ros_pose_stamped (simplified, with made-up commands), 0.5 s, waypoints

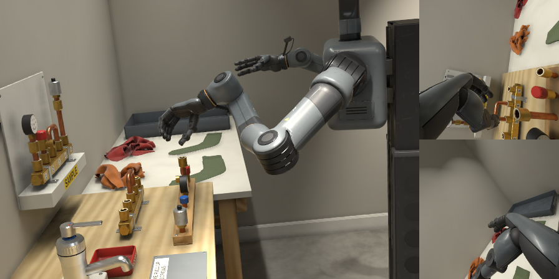R 432 -387 324, 77 60 -21, 62 -79 5, 96, tips 17 -13 122, 29 106 123, 6 107 125, -18 107 121. L 574 175 200, 38 49 -79, -90 38 -20, 38, tips 17 -19 124, 26 -74 125, 6 -74 124, -15 -74 121. Base. Camera 111 1616 579, 23 -94 -25, -97 -21 -10
right_pose: {position: {x: 0.4321, y: -0.3868, z: 0.3243}, orientation: {x: -0.730, y: -0.268, z: -0.600, w: 0.189}}
right_gripper: {position: 0.0960}
right_thumb: {thumb_x: 0.0168, thumb_y: -0.0127, thumb_z: 0.1219}
right_index: {index_x: 0.0291, index_y: 0.1060, index_z: 0.1235}
right_middle: {middle_x: 0.0056, middle_y: 0.1070, middle_z: 0.1246}
right_ring: {ring_x: -0.0180, ring_y: 0.1068, ring_z: 0.1211}
left_pose: {position: {x: 0.5739, y: 0.1746, z: 0.2005}, orientation: {x: -0.549, y: 0.769, z: 0.092, w: 0.315}}
left_gripper: {position: 0.0384}
left_thumb: {thumb_x: 0.0169, thumb_y: -0.0192, thumb_z: 0.1236}
left_index: {index_x: 0.0260, index_y: -0.0741, index_z: 0.1245}
left_middle: {middle_x: 0.0056, middle_y: -0.0739, middle_z: 0.1243}
left_ring: {ring_x: -0.0151, ring_y: -0.0745, ring_z: 0.1205}
base: {forward: 0.0000, left: 0.0000, turn_left: 0.000}

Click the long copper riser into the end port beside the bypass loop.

right_pose: {position: {x: 0.4323, y: -0.3867, z: 0.3239}, orientation: {x: -0.730, y: -0.268, z: -0.600, w: 0.189}}
left_pose: {position: {x: 0.5374, y: 0.1427, z: 0.1621}, orientation: {x: -0.450, y: 0.805, z: 0.185, w: 0.340}}
left_gripper: {position: 0.0380}
left_thumb: {thumb_x: 0.0170, thumb_y: -0.0192, thumb_z: 0.1236}
left_index: {index_x: 0.0258, index_y: -0.0738, index_z: 0.1247}
left_middle: {middle_x: 0.0056, middle_y: -0.0734, middle_z: 0.1240}
left_ring: {ring_x: -0.0151, ring_y: -0.0741, ring_z: 0.1204}
base: {forward: 0.0001, left: 0.0000, turn_left: 0.000}
